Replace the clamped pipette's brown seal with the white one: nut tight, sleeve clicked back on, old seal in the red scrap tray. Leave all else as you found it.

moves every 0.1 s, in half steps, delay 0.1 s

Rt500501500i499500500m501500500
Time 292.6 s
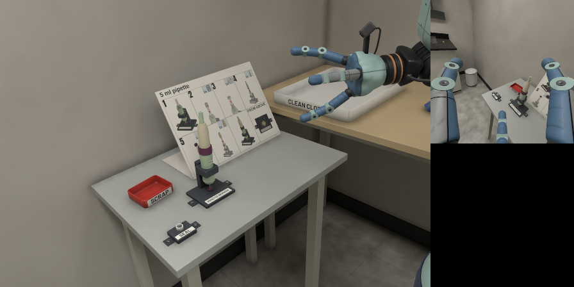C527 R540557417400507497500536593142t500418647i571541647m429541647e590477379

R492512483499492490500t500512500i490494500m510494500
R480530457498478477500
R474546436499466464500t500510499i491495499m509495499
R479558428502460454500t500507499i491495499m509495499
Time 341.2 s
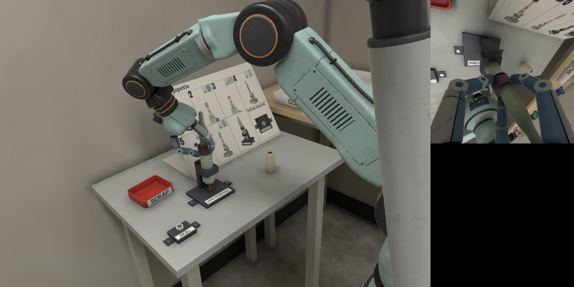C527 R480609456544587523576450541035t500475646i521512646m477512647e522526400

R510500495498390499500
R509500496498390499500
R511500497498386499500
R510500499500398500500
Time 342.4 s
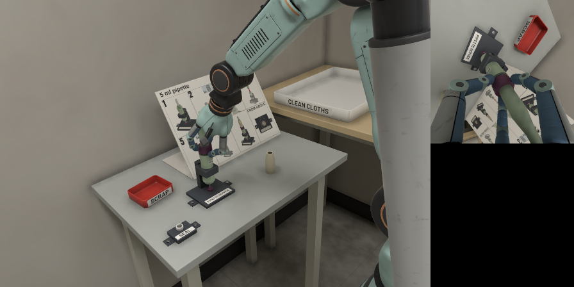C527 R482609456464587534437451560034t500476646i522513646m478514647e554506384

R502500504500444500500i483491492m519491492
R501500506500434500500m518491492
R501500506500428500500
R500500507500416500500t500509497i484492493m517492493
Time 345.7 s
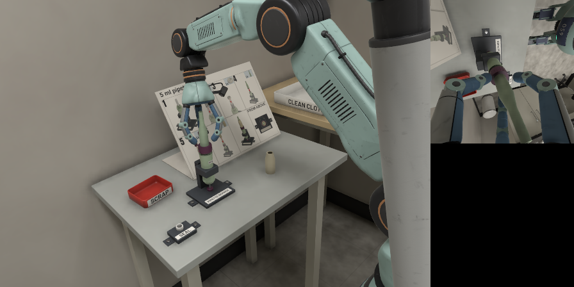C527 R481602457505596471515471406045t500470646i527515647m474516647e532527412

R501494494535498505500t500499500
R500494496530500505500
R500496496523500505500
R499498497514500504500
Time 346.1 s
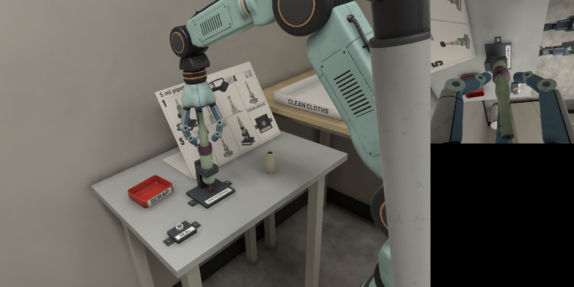C527 R481601457501600495516495401046t500469647i527516647m474516647e538517401

R500500500506500501500
R500500500503500499500
R500500500
hold
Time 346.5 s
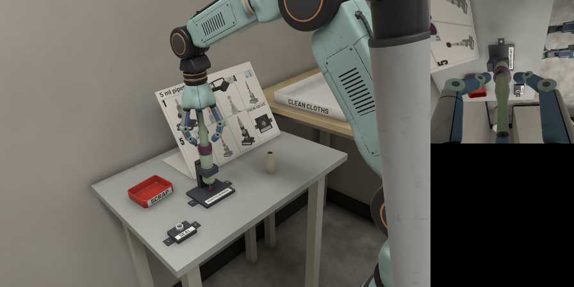C527 R481601457500600500516500401046t500469647i527516647m474516647e540515398

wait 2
Rt500505500i495497500m505497500
hold
Rt500505500i495497500m505497500
Rt500505500i495497500m505497500
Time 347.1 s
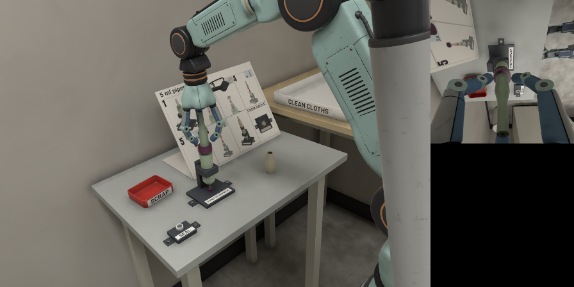C527 R481601457501600500516500401037t500473647i523513647m477514647e540515398

Rt500505500i495497500m505497500
Rt500505500i495497500m505497500
Rt500505500i495497500m505497500
Rt500505500i495497500m505497500
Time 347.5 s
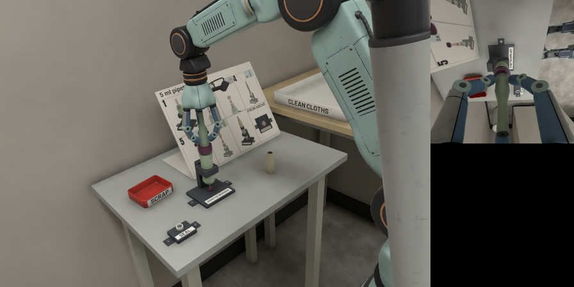C527 R481601457501600500516500401025t500479647i518510647m483511647e540515398

Rt500505500i495497500m505497500
Rt500503499i495497498m504497498
Rt500507496i490494494m509494494
Rt500511494i485492491m514491491
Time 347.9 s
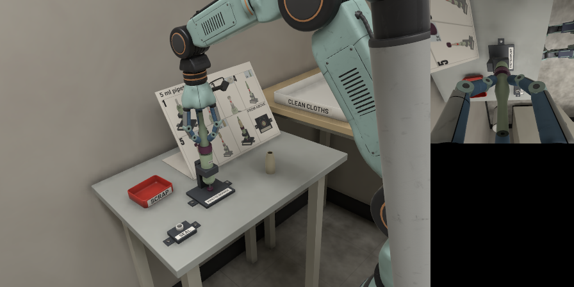C527 R481601457501600500516500401021t500481647i516509648m485509648e540515398

R500498500i486492492
R500490500
R500484500
R500484500
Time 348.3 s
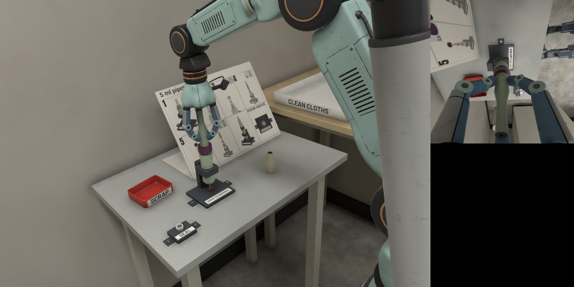C527 R481599457501600500516500401019t500482646i515508647m486509646e540515398

R500484500
R500484500
R500488500
R500492500
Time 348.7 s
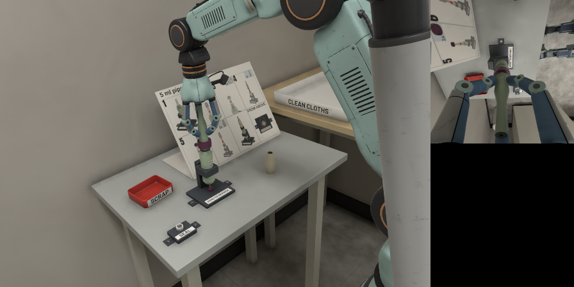C527 R481596457501600500516500401019t500482646i515508647m486509646e541514397

hold
hold
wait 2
R500500500502502501500
hold
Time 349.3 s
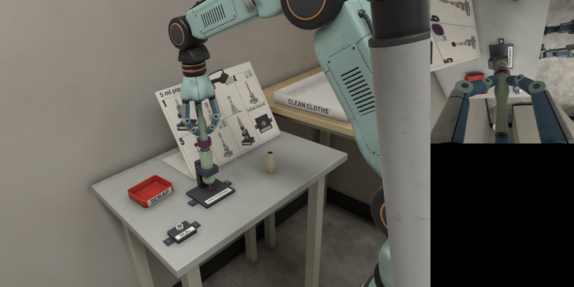C527 R481595457501600500516500401019t500482646i515508647m486509646e541514397

hold
R500480500
R502456501t500509496i489494494m511493494
R503438502t500508497i490495495m509494495
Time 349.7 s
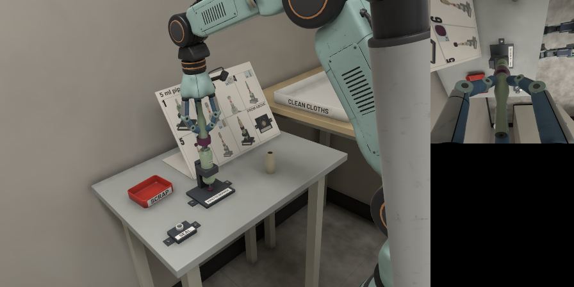C527 R481592457500600500515500401019t500482646i515508647m486509646e541514397

R511434502498502499500t500507497i491495496
R543456510499508502500i492496496m508494496
R580486519499516502500t500506497m507495496
R598508523500520500500
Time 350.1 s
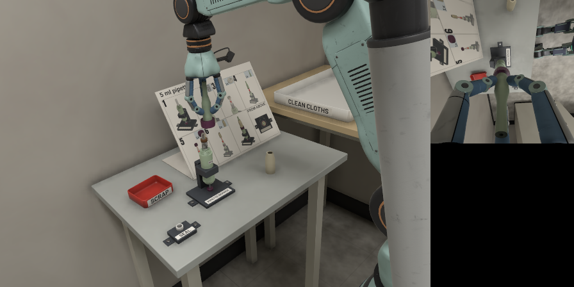C527 R487581458499600500511500401019t500481647i515508647m485509646e545512395

R598524523500522500500i493496496
R591546521500520500500m507495497
R578568518500516500500m506495497
R552588511501510498500t500506498i493497497
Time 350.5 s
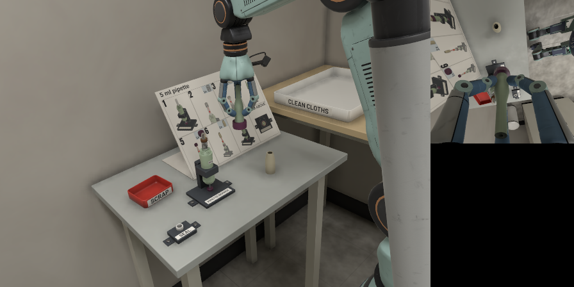C527 R508589463498600500495500400020t500481646i515508646m485509647e553508391

R526602504501506498500
R509610501
R502610501m507496497
R498606499
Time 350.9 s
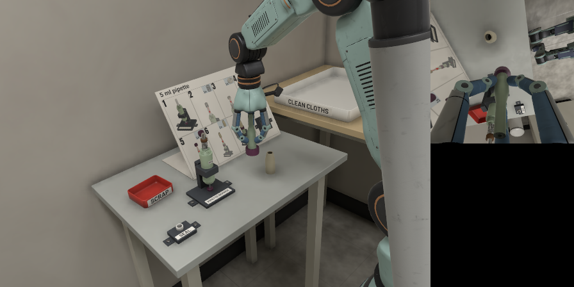C527 R514612464499600500491500400020t500481647i515509646m485508647e551510395

R499600497
R501580498
R500558500
R500538500
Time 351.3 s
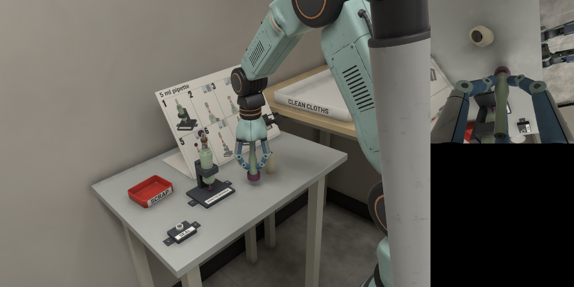C527 R513632464499600500491500400020t500481647i515509646m485509647e546515403

R500526500
R501522498i494496497
R501518498
R500512500
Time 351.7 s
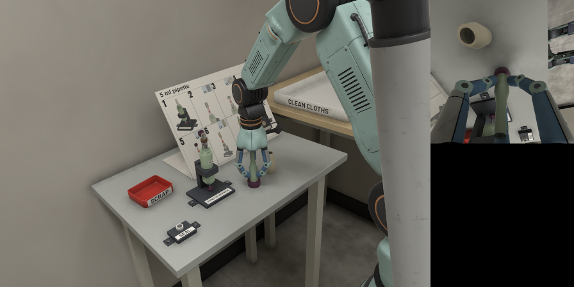C527 R513638464499600500491500400020t500481647i515509646m485509647e544517406

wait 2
Rt500504498i496497498m505496498
Rt500501499i498499499m502499499
Rt500499500i501501500m499501500
Rt500497500i503502500m497502500
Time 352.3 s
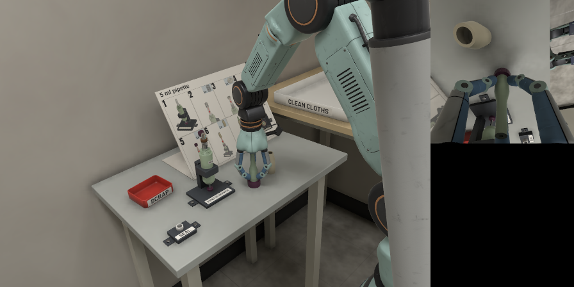C527 R513639464499600500491500400021t500480646i516509646m485509647e544518407

Rt500495500i504503500m495502500
Rt500494500i505503500m494503500
Rt500497500m496502500
hold
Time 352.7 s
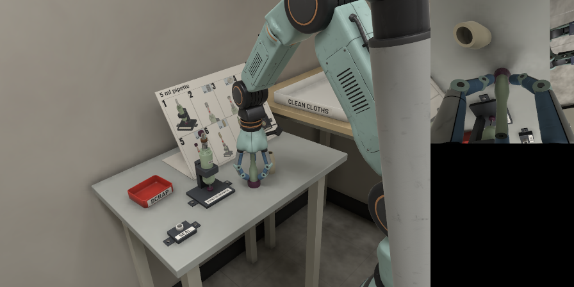C527 R513639464499600500491500400032t500475647i520512646m480512647e544518407

R500496500
R500478500
R500456500
R500430500
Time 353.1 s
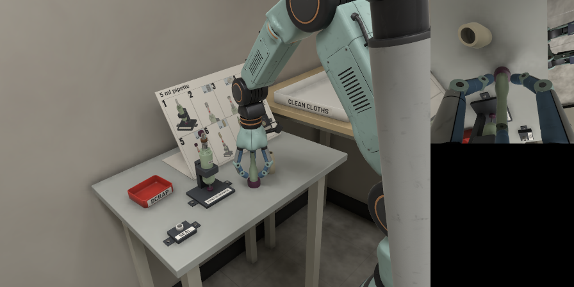C527 R513635464499600500491500400034t500475647i522513647m479513647e545517406

R500410500
R494398501500506500500
R489400498498512499500
R479414496498522499500
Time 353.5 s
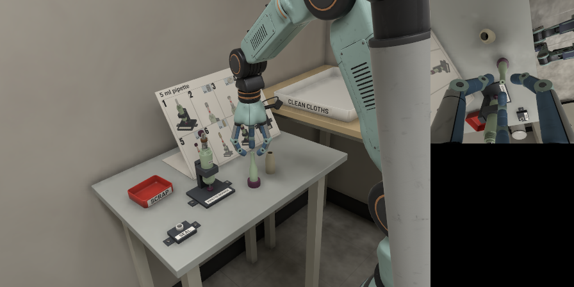C527 R513615464499600501488501401034t500475647i522513647m478513647e549511398

R471436494498532499500
R466450493498538499500
R462456493500542500500
R454456490500552500500
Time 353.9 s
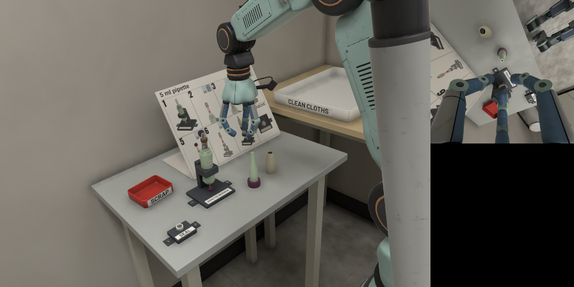C527 R506601463500600500464500407034t500475647i522513647m478513647e551509394

R445454487498562499500
R436460486498570499500
R431474486499572502500
R430492484499572502500
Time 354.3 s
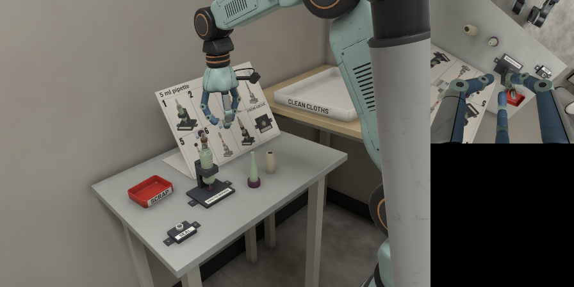C527 R494592460500600500425500434034t500475647i522513647m478513647e548510394

R432508484500566500500
R451534488500546500500
R475552494499524502500
R494548499499510502500
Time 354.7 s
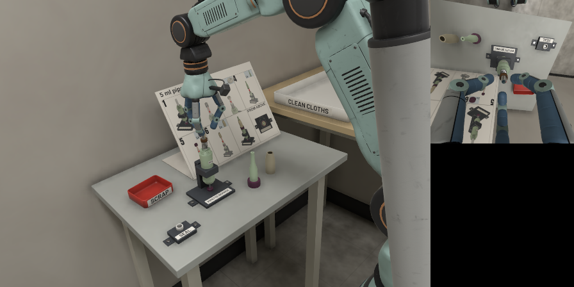C527 R481596457500600500405500470034t500475647i522513647m478513647e542514397

R500536500
R500522500
R500510500
R500502500
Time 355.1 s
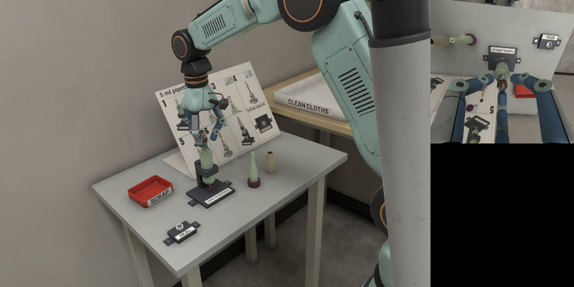C527 R481603457500600499404500472034t500475647i522513647m478513647e540515398

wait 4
R502502501t500505500i496498500m505497500
R501502503501500498500
Rt500505500i496497500m505497500
Rt500505500i496497500m505497500
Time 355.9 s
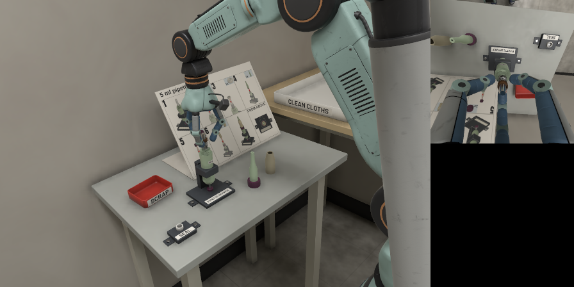C527 R481603457500600500404500472028t500478647i519511647m481511647e540515399

Rt500505500i496497500m505497500
Rt500505500i495498500m505497500
Rt500505500i495498500m505497500
Rt500501500i499500500m502499499
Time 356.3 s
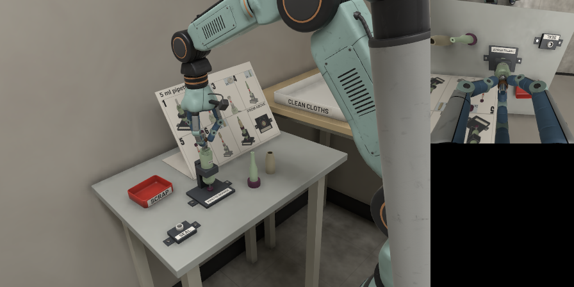C527 R481603457500600500404500472017t500484647i515509647m486508647e540515399

Rt500508495i488493493m512493492
Rt500517490i478487485m523487484
Rt500522486i471484478m529483477
Ri472485479m528484478
Rt500521488m528485479
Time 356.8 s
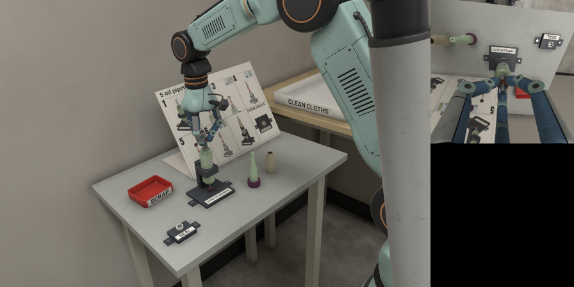C527 R481603457500600500404500472012t500487646i514507646m488507646e540515399

hold
R501492498
R501486498
R500480500
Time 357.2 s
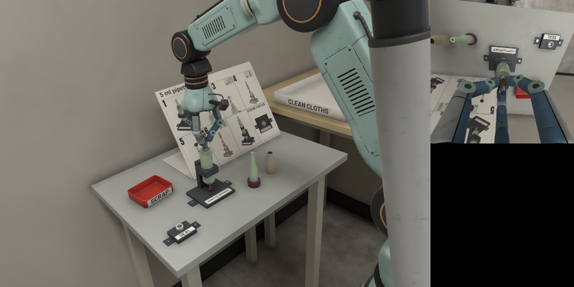C527 R481603457500600500404500472012t500487645i514507646m488505646e540515399

R500478500
R500478500
R501478498t500520488i472485479m529487479
R500474500
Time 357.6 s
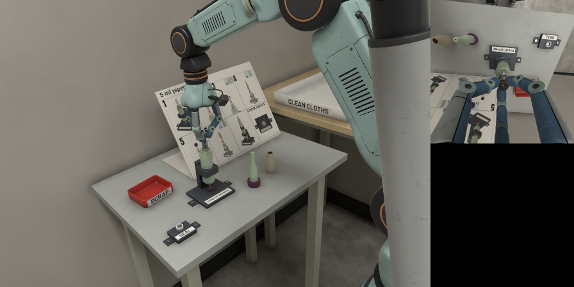C527 R481600457500600500404500472012t500487645i514507646m488505646e540515398

R500474500
R501480498
R500488500
hold
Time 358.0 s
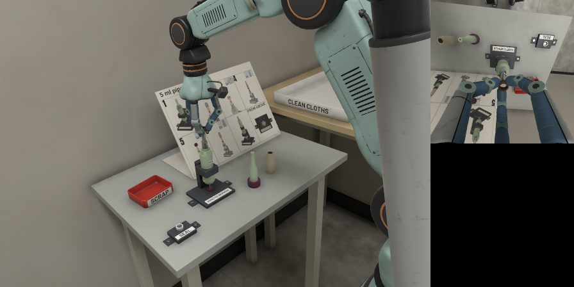C527 R481595457500600500404500472012t500487645i514507646m488506646e541514397

R500498500m529488480
R500504500
hold
hold
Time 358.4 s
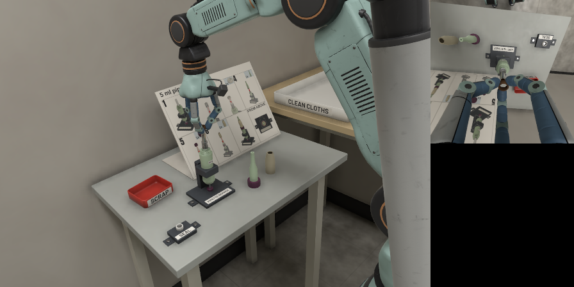C527 R481594457500600500404500472012t500488645i514507646m488506646e541514397

hold
Rt500519489i470486479
hold
hold
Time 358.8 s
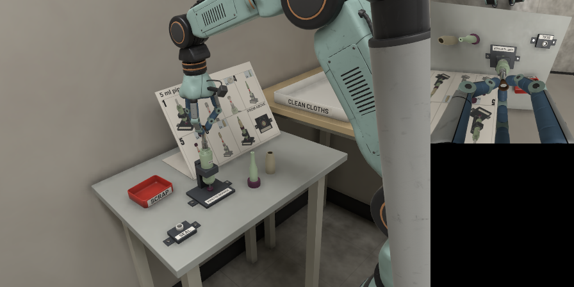C527 R481595457500600500404500472012t500488645i515507646m489507646e541514397

R498486499t500514492i475489484m524490485
R491472499t500511495i479492488m520493489
R468476502500496500500t500509496i481493490m517494491
R441488504500494500500t500507497i484494492m515494492
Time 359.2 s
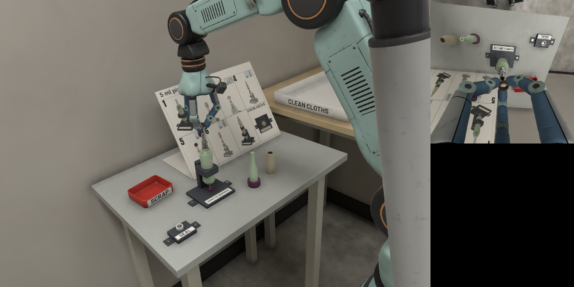C527 R480591457500600500404500472012t500487645i514508646m489508646e541514397

R419502506500492500500t500507497i486494493m513494493
R407512506500490500500t500506497i487495494m512495494
R402518505501490503500i488495494m511495494
R402524505501490503500t500505497i489495494
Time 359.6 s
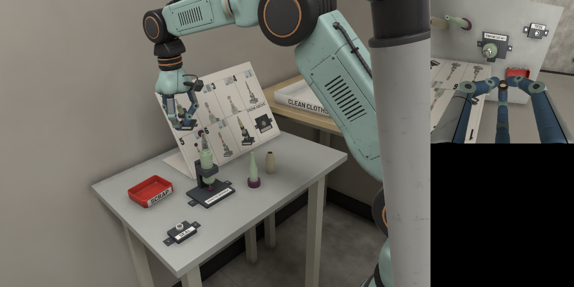C527 R464591458501600500406501466013t500486646i514508646m488508647e530523403

R410538505500490500500t500505498i489495495m511496495
R417554505500490500500i490495495
R433570505501492503500t500504498m510496495
R451584503501494503500
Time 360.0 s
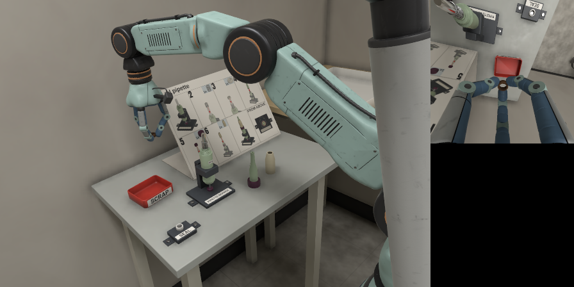C527 R444599459501600500409501459014t500486646i514508646m488508647e514540409

R473588502
R486592500t500503498i492496496m509497496
R494584501t500504499i491496496
R499566502t500505498m510497495
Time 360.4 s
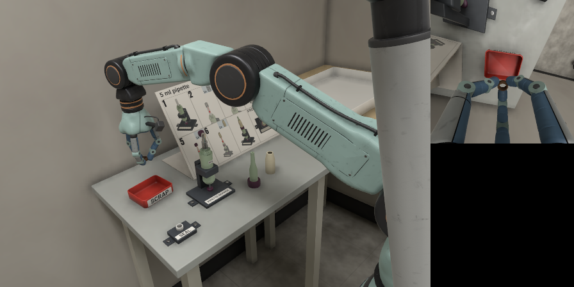C527 R436619459500600500410500457014t500485646i514508646m488508647e508550411

R502546501t500504499m508497496
R500526500t500503499i493497497m507498497
R500514500
hold
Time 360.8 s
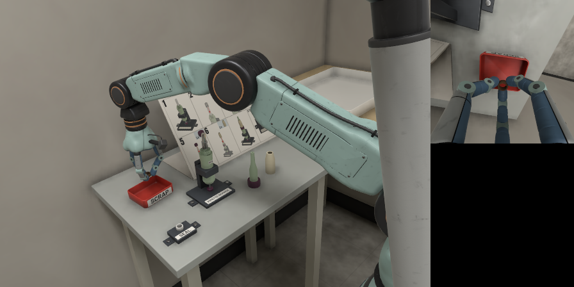C527 R436630460500600500410500457014t500485646i514508646m488508647e507552412

hold
R500500500
hold
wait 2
R497516493
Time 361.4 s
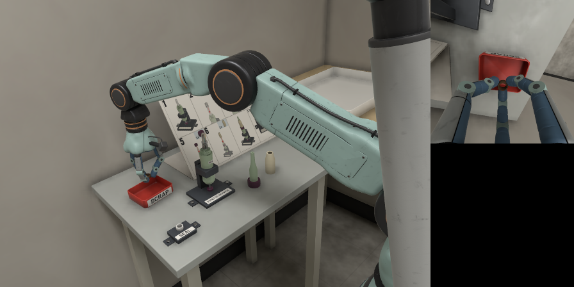C527 R436630460500600500410500457015t500485647i514508646m488508647e507552412

R493536489
R493548489
R494552491
R496546495
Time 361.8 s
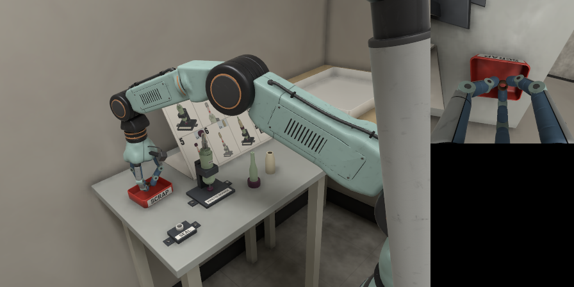C527 R435638458500600500410500457015t500485647i514508646m488508647e506554412

R498534499
R500518500
R500506500
hold
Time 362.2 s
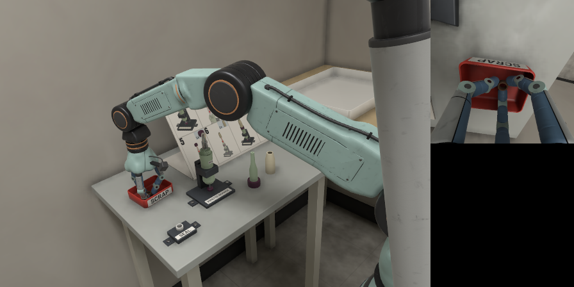C527 R434644457500600500410500457014t500485647i514508646m488508647e505557412

Rt500505498i492497496m507497497
Rt500504498i494497497m506497497
Rt500501499i498499499m502499499
Rt500499500i501501500m499501500
Rt500496500i503502500m497502500
Rt500496500i503502500m497502500
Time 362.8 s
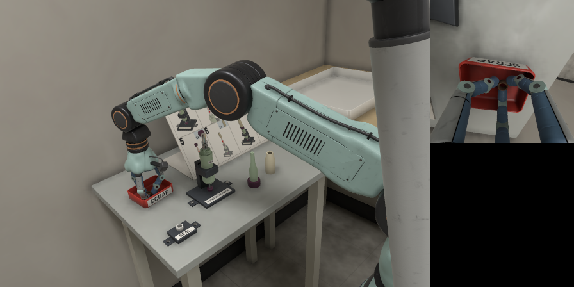C527 R434644457500600500410500457016t500484646i515508646m487508646e505556412

hold
R500498500m497502501
R500484500t500498501i502502501
R500466500i501501501
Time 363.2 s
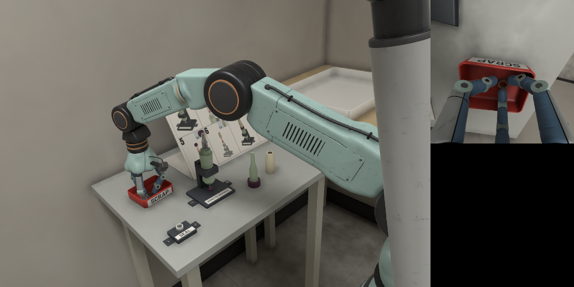C527 R435644457500600500410500457021t500481646i517510646m485509646e505557412

R502446497500502500500i499500500
R506436490500508500500i499499500m499500500
R515450479500518500500
R522472469500528500500
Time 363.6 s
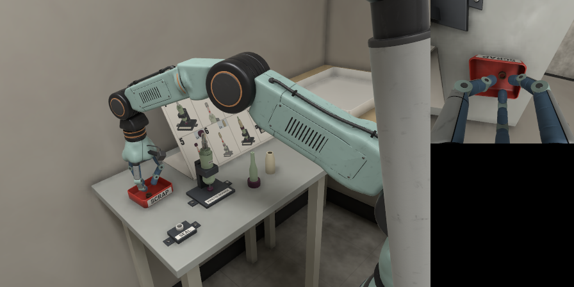C527 R435634456499600500409500459024t500480647i517510647m483510647e507551411

R525484464500532500500
R524490465500532500500
R521494470498528499500
R516496477498522499500
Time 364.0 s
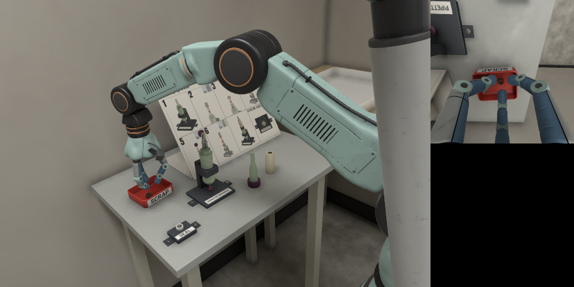C527 R440629449499600501402499481024t500480647i517510647m483510647e512540406

hold
R502500497
hold
R500500500500500500500
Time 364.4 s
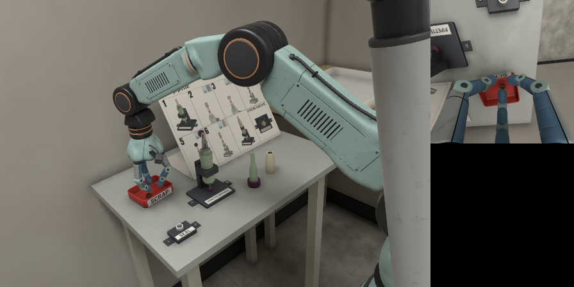C527 R442629446500600500400500491024t500480647i517510647m483510647e513537405

Ri501500500
Rt500491503i508505503m492504503
Rt500471506i525515506m475514506
Rt500455503i542524503m458524503
Rt500449496i544526497m455526497
Rt500466494i531518494m468518494
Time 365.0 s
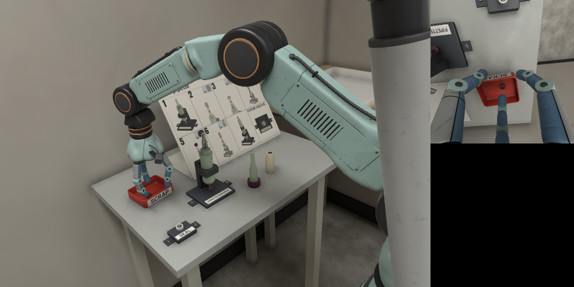C527 R442629446500600500400500491076t500453653i540523653m461523653e513537404

Rt500482495
Rt500495498
hold
hold
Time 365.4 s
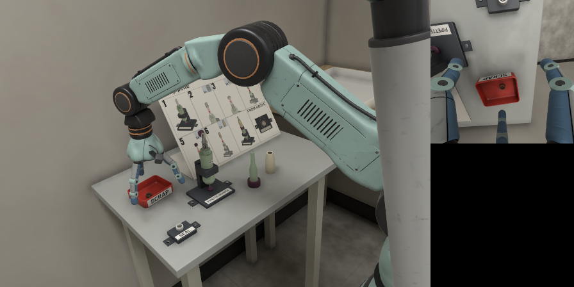C527 R442629446500600500400500491142t500418647i570540647m430540647e513537404

R507500488500512500500t500511501i492495500m509495500
R515502476500524500500t500513500i490494499m510494499
R521502470500526500500t500512500i491495499m509495499
R522502469500528500500t500507499i491495499m508496499
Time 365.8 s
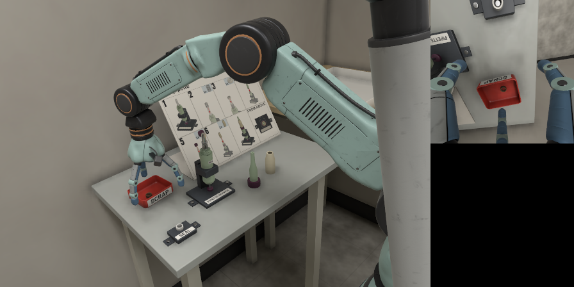C527 R444629443499600500400499500129t500427647i563536647m437536648e515535403

R520502468500528500500t500505500i490494500m510495500
R520502468498528499500t500504500i489494500m510494500
R522502469498528499500t500505500i489494500m510494500
R521502470500528500500t500507500i489494500m510494500
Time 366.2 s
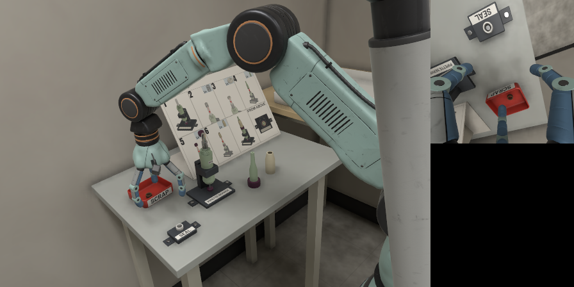C527 R449629436500600500402500521107t500436647i552530646m448530647e518530400

R522504469501528498500t500508500i489494500m510494500
R522502469500528500500t500509500i490494496m510494498
R522502469500530500500t500509500i490494492m510494494
R522502469498530499500t500509500i488493487m510494490
